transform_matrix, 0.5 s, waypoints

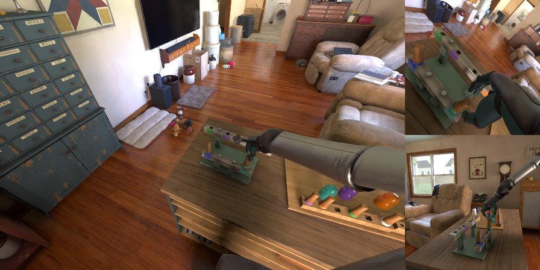R 516 182 188, 1 3 -100, 96 27 2, 40, tips 15 19 124, 24 75 125, 7 74 125, -10 40 66, -22 39 59. Base. Camera 17 188 735, 66 30 -69, 41 -91 0
matrix: -0.268 0.963 0.007 0.516 0.963 0.267 0.032 0.182 0.029 0.016 -0.999 0.188; gripper: 0.040; thumb: 0.015 0.019 0.124; index: 0.024 0.075 0.125; middle: 0.007 0.074 0.125; ring: -0.010 0.040 0.066; little: -0.022 0.039 0.059
base: 0.000 0.000 0.000

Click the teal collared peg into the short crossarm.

matrix: -0.267 0.964 0.007 0.516 0.963 0.267 0.032 0.182 0.029 0.016 -0.999 0.188; gripper: 0.096; thumb: 0.014 -0.036 0.107; index: 0.021 0.127 0.109; middle: 0.005 0.127 0.110; ring: -0.015 0.123 0.108; little: -0.031 0.116 0.093
